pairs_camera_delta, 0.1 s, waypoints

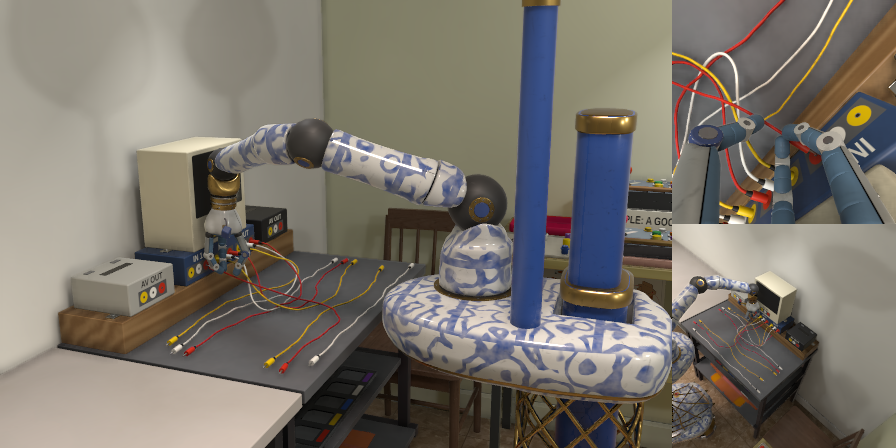R -269 104 1689, -5 96 27, -95 -13 27, 18, tips 0 -34 147, 7 2 145, -8 3 146. Base. Camera 608, -2 -97 -25

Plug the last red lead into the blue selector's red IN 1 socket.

position x=-3 y=-4 z=-3 rotation rx=+0.9 ry=+2.0 rz=+2.8 grip=-15 thumb thumb_x=+0 thumb_y=+0 thumb_z=-1 index index_x=-9 index_y=-1 index_z=-4 middle middle_x=+10 middle_y=+0 middle_z=-4 | base forward=+0 left=-1 turn_left=+0.0
